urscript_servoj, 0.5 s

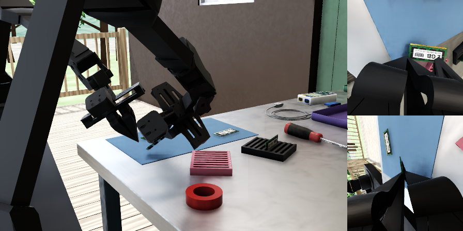R joints 38 29 92 60 46 155, 408 -41 54, -6 75 -66, 37 -60 -71, 3. L joints 67 31 81 -27 49 -31, 346 -14 47, 46 -20 -87, 80 -33 50, 0. Camera 101 -770 313, 40 88 -26, 91 -42 -2
servoj([0.6558, 0.5002, 1.6074, 1.0481, 0.8088, 2.7106]) # right
rq_move(245) # right
servoj([1.1628, 0.5398, 1.4119, -0.4744, 0.8514, -0.5481]) # left
rq_move(255) # left

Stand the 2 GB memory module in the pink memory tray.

servoj([0.6557, 0.4774, 1.5927, 1.0173, 0.8291, 2.7505]) # right
rq_move(255) # right
servoj([1.1732, 0.5284, 1.4175, -0.4744, 0.8624, -0.5434]) # left
